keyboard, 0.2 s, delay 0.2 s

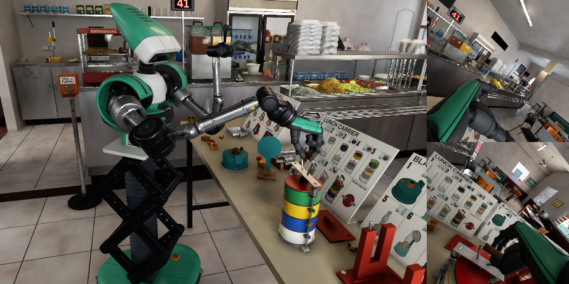R 284 352 864, 22 98 4, 96 -22 19, 11, tips 14 31 124, 23 58 125, 6 57 126, -10 43 56, -22 42 51. L 189 115 1594, 97 17 17, 14 21 -97, 96, tips 15 12 123, 21 -106 124, 4 -106 125, -13 -107 122, -28 -104 102. Base. Camera 646, 1 35 94, 100 -2 0

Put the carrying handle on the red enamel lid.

R> f4 x11
